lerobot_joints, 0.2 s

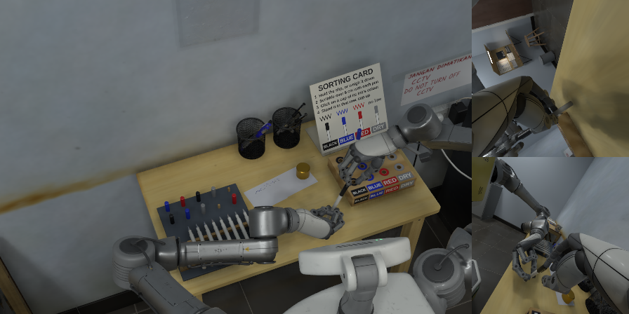R joints 90 94 -106 114 -14 46 92, 488 -243 148, -3 36 -93, 18 92 35, 16, tips 16 34 134, 25 66 135, 7 67 135, -11 44 71. L joints 69 37 -87 124 32 -16 -48, 476 -179 51, 57 -76 -33, 82 54 18, 4, tips 17 -40 134, 25 -61 136, 7 -61 135, -11 -40 64. Torso joints 522. Base. Camera -451 394 1602, 60 -20 -77, -35 -94 -3
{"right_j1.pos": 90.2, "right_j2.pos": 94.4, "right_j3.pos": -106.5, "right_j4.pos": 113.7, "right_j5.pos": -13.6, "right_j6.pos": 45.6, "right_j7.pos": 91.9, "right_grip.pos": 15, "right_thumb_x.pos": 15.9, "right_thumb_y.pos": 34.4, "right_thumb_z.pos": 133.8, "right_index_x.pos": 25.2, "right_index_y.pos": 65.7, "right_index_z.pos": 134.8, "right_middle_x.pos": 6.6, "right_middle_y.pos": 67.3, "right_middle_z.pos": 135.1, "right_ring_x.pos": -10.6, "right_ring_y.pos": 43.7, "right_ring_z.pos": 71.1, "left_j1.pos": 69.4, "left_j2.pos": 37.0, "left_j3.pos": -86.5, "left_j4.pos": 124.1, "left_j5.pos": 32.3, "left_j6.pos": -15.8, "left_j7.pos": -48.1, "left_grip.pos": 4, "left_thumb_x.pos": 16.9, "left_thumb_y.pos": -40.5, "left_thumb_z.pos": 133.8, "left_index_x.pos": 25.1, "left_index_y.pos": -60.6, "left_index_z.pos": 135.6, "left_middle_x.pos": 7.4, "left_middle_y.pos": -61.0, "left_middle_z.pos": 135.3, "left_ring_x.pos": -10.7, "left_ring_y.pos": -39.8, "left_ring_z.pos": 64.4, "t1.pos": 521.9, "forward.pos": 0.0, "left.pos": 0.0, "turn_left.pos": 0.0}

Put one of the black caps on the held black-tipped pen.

{"right_j1.pos": 89.3, "right_j2.pos": 93.2, "right_j3.pos": -106.5, "right_j4.pos": 114.4, "right_j5.pos": -13.6, "right_j6.pos": 43.7, "right_j7.pos": 91.5, "right_grip.pos": 16, "right_thumb_x.pos": 15.7, "right_thumb_y.pos": 33.6, "right_thumb_z.pos": 133.8, "right_index_x.pos": 25.3, "right_index_y.pos": 66.8, "right_index_z.pos": 135.3, "right_middle_x.pos": 6.6, "right_middle_y.pos": 68.1, "right_middle_z.pos": 135.1, "right_ring_x.pos": -10.6, "right_ring_y.pos": 43.7, "right_ring_z.pos": 71.2, "left_j1.pos": 69.5, "left_j2.pos": 37.0, "left_j3.pos": -86.5, "left_j4.pos": 124.1, "left_j5.pos": 32.4, "left_j6.pos": -15.6, "left_j7.pos": -48.2, "left_grip.pos": 0, "left_thumb_x.pos": 17.8, "left_thumb_y.pos": -70.1, "left_thumb_z.pos": 120.0, "left_index_x.pos": 22.6, "left_index_y.pos": -45.1, "left_index_z.pos": 128.7, "left_middle_x.pos": 6.1, "left_middle_y.pos": -48.4, "left_middle_z.pos": 129.2, "left_ring_x.pos": -10.7, "left_ring_y.pos": -39.7, "left_ring_z.pos": 64.4, "t1.pos": 521.8, "forward.pos": 0.0, "left.pos": 0.0, "turn_left.pos": 0.0}
